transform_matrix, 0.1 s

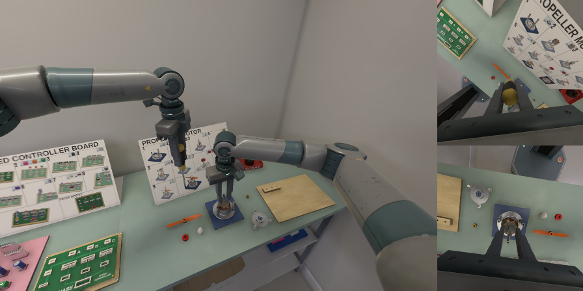R 577 -132 98, 0 0 -100, -17 99 0, 30. L 620 17 287, 0 0 -100, 89 -46 0, 29. Base. Camera 144 -19 667, 80 -17 -57, -20 -98 0
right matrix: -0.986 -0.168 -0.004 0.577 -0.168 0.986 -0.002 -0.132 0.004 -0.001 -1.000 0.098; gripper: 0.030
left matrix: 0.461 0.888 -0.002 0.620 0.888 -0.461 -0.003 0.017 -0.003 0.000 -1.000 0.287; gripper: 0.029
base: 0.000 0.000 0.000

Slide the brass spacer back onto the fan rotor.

right matrix: -0.986 -0.167 -0.003 0.577 -0.167 0.986 -0.002 -0.132 0.003 -0.001 -1.000 0.103
left gripper: 0.019
